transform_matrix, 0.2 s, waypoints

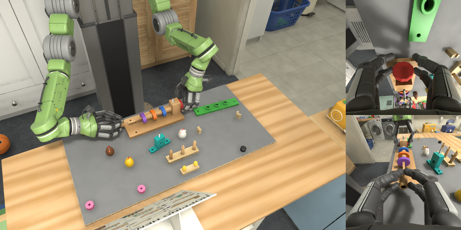R 451 -139 73, -2 93 -36, 100 2 0, 0, tips 18 -6 146, 18 8 146, -18 16 146, -18 -17 147. L 451 143 52, 5 -32 -95, 100 -3 7, 36, tips 18 26 147, 18 -26 146, -18 -30 147, -18 30 147. Base. Camera 1131 -249 869, -59 30 -75, 43 90 2
right matrix: -0.004 1.000 -0.017 0.451 0.365 0.017 0.931 -0.139 0.931 -0.002 -0.365 0.073; gripper: 0.000; thumb: 0.018 -0.006 0.146; index: 0.018 0.008 0.146; middle: -0.018 0.016 0.146; ring: -0.018 -0.017 0.147
left matrix: 0.050 0.997 0.053 0.451 0.946 -0.031 -0.322 0.143 -0.319 0.067 -0.945 0.052; gripper: 0.036; thumb: 0.018 0.026 0.147; index: 0.018 -0.026 0.146; middle: -0.018 -0.030 0.147; ring: -0.018 0.030 0.147
base: 0.000 0.000 0.000

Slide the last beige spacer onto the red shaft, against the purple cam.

right matrix: -0.002 1.000 -0.009 0.451 0.365 0.009 0.931 -0.127 0.931 -0.001 -0.365 0.071; thumb: 0.018 -0.004 0.144; index: 0.018 0.004 0.144; middle: -0.018 0.012 0.145; ring: -0.018 -0.012 0.145
left matrix: 0.049 0.998 0.047 0.451 0.944 -0.030 -0.329 0.143 -0.327 0.061 -0.943 0.052; index: 0.018 -0.026 0.147; middle: -0.018 0.010 0.130; ring: -0.018 -0.010 0.130
